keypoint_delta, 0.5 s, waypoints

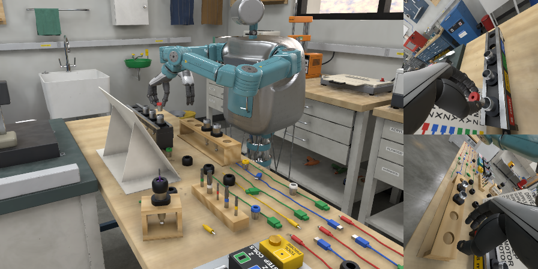R -58 350 1428, 0 100 0, 16 0 -99, 38, tips 15 20 124, 24 74 126, 6 74 125. L -175 332 1313, 0 100 0, 90 0 -43, 16, tips 15 -31 124, 24 -62 126, 6 -63 125. Base. Camera 521, 0 34 94, 100 0 0

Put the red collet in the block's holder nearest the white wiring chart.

R500500500499500504500500495t500500500i500500500m500500500 L500521501487499506512499494t502477491i498513496m500511496 B500500500
